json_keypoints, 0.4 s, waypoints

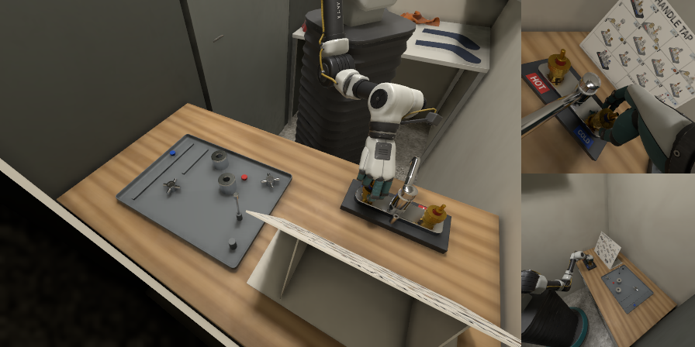R 554 -312 75, 0 0 -100, 83 -56 0, 37, tips 11 20 124, 25 71 125, 6 73 126, -10 43 56, -22 42 51. Base. Camera 805 -704 589, -61 20 -76, 36 93 -4
{"arm": {"points": [553.5, -312.5, 194.5, 530.0, -296.4, 74.5, 577.4, -328.1, 74.5], "thumb": [11.0, 19.9, 124.3], "index": [25.3, 70.6, 125.2], "middle": [6.3, 73.3, 125.7], "ring": [-10.1, 42.7, 55.8], "little": [-21.8, 41.5, 51.2]}, "base": [0.0, 0.0, 0.000]}

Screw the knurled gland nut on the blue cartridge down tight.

{"arm": {"points": [553.4, -312.1, 194.2, 523.8, -291.6, 74.2, 583.4, -331.9, 74.2], "thumb": [14.4, 13.5, 124.4], "index": [24.8, 80.1, 125.2], "middle": [6.4, 79.6, 125.8], "ring": [-10.0, 41.2, 61.8], "little": [-20.9, 39.5, 56.0]}, "base": [0.0, 0.2, 0.000]}
